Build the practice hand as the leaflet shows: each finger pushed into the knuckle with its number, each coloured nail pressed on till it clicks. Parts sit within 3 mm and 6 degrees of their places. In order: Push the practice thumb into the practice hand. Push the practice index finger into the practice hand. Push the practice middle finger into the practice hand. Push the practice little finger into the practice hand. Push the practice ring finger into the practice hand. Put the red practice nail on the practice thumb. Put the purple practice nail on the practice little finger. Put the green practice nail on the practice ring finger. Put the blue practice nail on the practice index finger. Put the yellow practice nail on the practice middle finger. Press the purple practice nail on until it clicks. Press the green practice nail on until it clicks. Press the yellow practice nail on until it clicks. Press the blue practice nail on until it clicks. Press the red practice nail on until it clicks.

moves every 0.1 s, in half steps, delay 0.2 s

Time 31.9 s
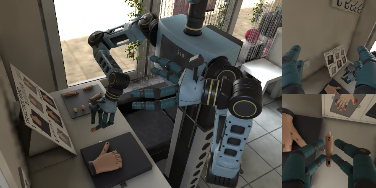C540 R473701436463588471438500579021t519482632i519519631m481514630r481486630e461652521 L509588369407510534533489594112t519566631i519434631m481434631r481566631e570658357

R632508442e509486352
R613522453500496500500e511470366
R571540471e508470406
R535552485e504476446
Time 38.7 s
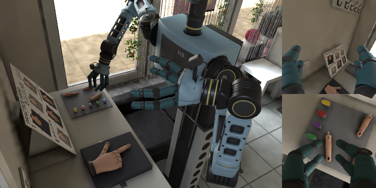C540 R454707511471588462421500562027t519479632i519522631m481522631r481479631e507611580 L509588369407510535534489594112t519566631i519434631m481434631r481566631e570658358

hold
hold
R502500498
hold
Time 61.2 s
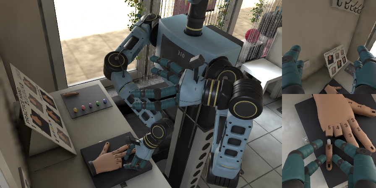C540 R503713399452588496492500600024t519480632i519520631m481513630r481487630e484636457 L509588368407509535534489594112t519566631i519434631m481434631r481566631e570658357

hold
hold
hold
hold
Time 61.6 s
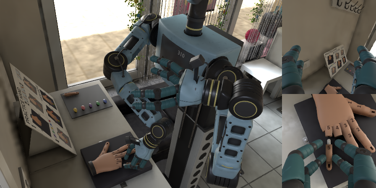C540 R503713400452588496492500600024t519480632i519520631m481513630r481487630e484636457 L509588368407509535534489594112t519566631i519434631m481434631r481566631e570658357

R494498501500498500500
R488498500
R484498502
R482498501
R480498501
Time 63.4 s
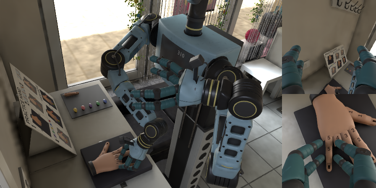C540 R497713399452588496491500600023t519480632i519520631m481518631r481482631e481635458 L509588368407509535534489594112t519566631i519434631m481434631r481566631e570658357

Rr500501500
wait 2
R506484503t500499500i500501500m500504501r500496501
R510466504
R513442506
R510428514m500502500
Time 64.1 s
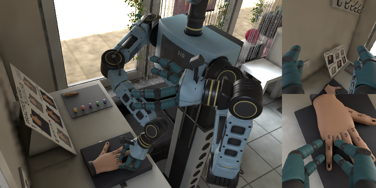C540 R498711399452588496491500600025t519479632i519520631m481519631r481481631e481634458 L509588368407509535534489594112t519566631i519434631m481434631r481566631e570658357

R479442541500498500500r500499500
R442466572500494500500
R412488600500492500500
R397498614500492500500
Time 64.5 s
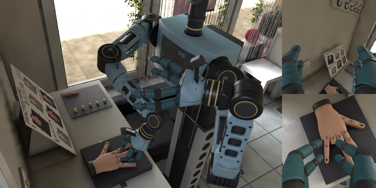C540 R496701404452588495490500599025t519479632i519520631m481521631r481479631e474629462 L510588368407509535534489594112t519566631i519434631m481434631r481566631e570658357

R393500619502494500500
R394500621502494502500
R398500622502492502500
R400500624502492500500
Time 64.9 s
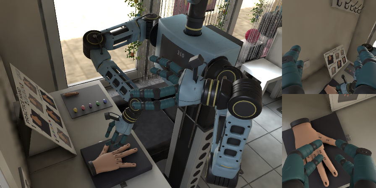C540 R478701423452588492485501599025t519479632i519520631m481521631r481479631e459623481 L509588369407509535534489594112t519566631i519434631m481434631r481566631e570658357

R402500626502492500500
R405500629502492500500
R409500632502492500500
R413498632502492500500
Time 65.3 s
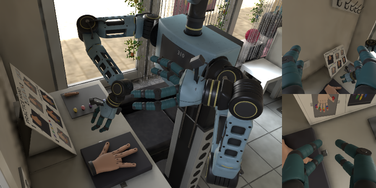C540 R461701443453587489479501598025t519479632i519520631m481521631r481479631e451618507 L509588368407509535534489594112t519566631i519434631m481434631r481566631e570658357

R415498633500492502500e538512688
R419498633500492502500e565530692
R422500638502494502500e587532685
R422500640502494502500e604528662
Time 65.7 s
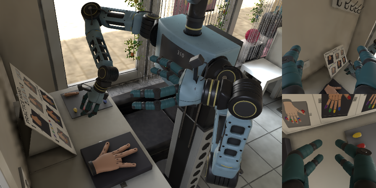C540 R446701465453588487474501597025t519479632i519520631m481521631r481479631e456618539 L509588369407509535534489594112t519566631i519434631m481434631r481566631e570658357

R425500642502494502500
R425498644501492504500
R429498643499492504500
R434500642500492502500
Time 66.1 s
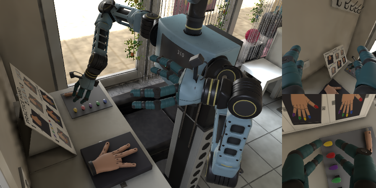C540 R433701488454587485470500595025t519479632i519520631m481521631r481479631e475622564 L509588369407509535534489594112t519566631i519434631m481434631r481566631e570658357

R439504630500492502500
R448512611502494502500
R466524574
R484534538
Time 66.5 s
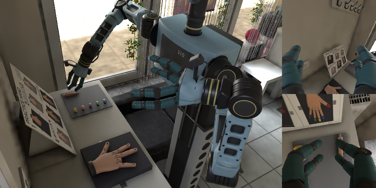C540 R423702510454587483466501594025t519479632i519520631m481521631r481479631e490622575 L509588369407510535534489594112t519566631i519434631m481434631r481566631e570658357

R496526512
R502514502
hold
hold
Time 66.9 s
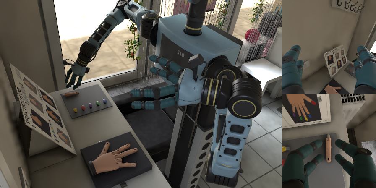C540 R420707515454587483465500594025t519479632i519520631m481521631r481479631e490622575 L509588369407510535534489594112t519566631i519434631m481434631r481566631e570658357

hold
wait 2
R502500498
R503498496
hold
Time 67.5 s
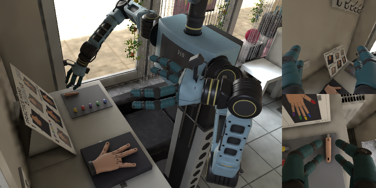C540 R420707515454587483465500594025t519479632i519520631m481521631r481479631e490622575 L509588369407510535534489594112t519566631i519434631m481434631r481566631e570658357

hold
hold
R504512499
R504528501
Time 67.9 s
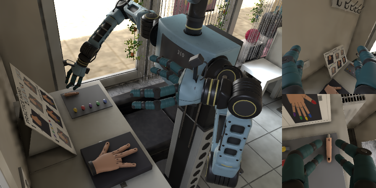C540 R420707514453587483465500594025t519479632i519520631m481521631r481479631e490622574 L509588369407510535534489594112t519566631i519434631m481434631r481566631e570658357

R504544501
R504554501
R504548501
R504538501
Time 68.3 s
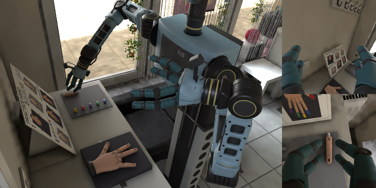C540 R420713514453587483465500594025t519479632i519520631m481521631r481479631e486622573 L509588369407510535534489594112t519566631i519434631m481434631r481566631e570658357

R502520500
hold
R502502500
hold
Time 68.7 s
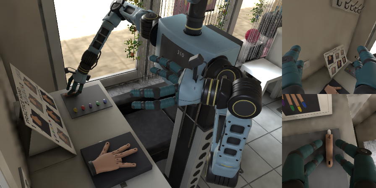C540 R421718514453587483465500594025t519479632i519520631m481521631r481479631e483623571 L509588369407510535534489594112t519566631i519434631m481434631r481566631e570658357

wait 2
Rm500494500r500507499
Rm500492498r500508498
Rm500492498r500508498
Rm500492498r500508498
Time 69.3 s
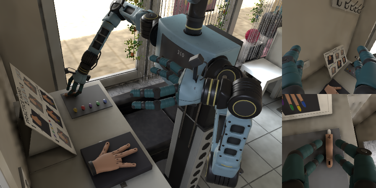C540 R421718514453587483465500594025t519479632i519520631m481517631r481483631e483623571 L509588369407510535534489594112t519566631i519434631m481434631r481566631e570658357

Rm500492498r500507498
Rr500507498
hold
hold
Rm500493497
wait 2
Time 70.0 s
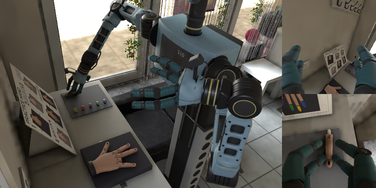C540 R421718514453587483465500594025t519479632i519520631m481514630r481486630e483623571 L509588369407510535534489594112t519566631i519434631m481434631r481566631e570658357

R502486500
R504474501
R504454501
R504442501
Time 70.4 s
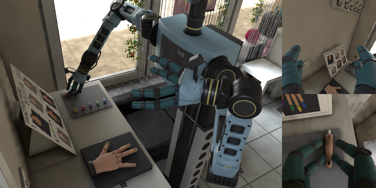C540 R420716514453587483465500594025t519479632i519520631m481513630r481486630e484622571 L509588369407510535534489594112t519566631i519434631m481434631r481566631e570658357

R502440500
R500450500
R500468498
hold
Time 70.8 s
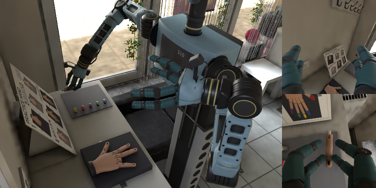C540 R421707514453587483465500594025t519479632i519520631m481513630r481486630e489621574 L509588369407510535534489594112t519566631i519434631m481434631r481566631e570658357

hold
hold
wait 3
R504484499
R507470491
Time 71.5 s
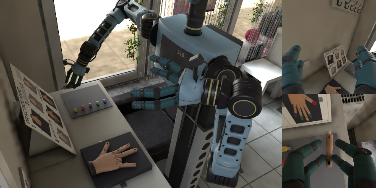C540 R421706514453587483465500594025t519479632i519520631m481513630r481486630e490621575 L509588369407510535534489594112t519566631i519434631m481434631r481566631e570658357

R518468460
R532478426
R545490390
R555496369
